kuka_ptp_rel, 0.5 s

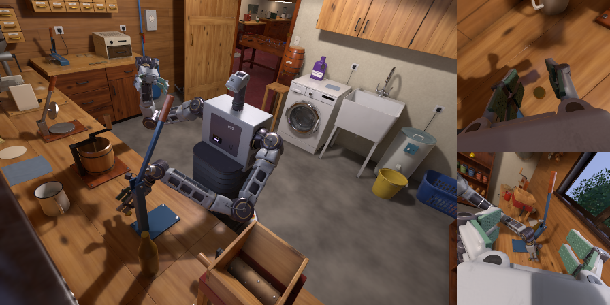R joints 38 50 27 129 -61 84 -15, 359 -252 477, 39 90 -19, 91 -34 23, 112. L joints 54 14 -56 96 -151 76 35, 668 -86 74, 63 -32 -71, -45 -89 0, 53. Torso joints 234. Camera 948 634 908, -66 -46 -59, -64 76 12

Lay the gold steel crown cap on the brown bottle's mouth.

R: PTP_REL {A1 -0.05, A2 -0.03, A3 0.07, A4 -0.02, A5 0.02, A6 0.04, A7 -0.03}
L: PTP_REL {A1 -2.63, A2 1.42, A3 -1.46, A4 0.20, A5 -2.17, A6 -3.17, A7 0.55}
L: GRIP(45.6)
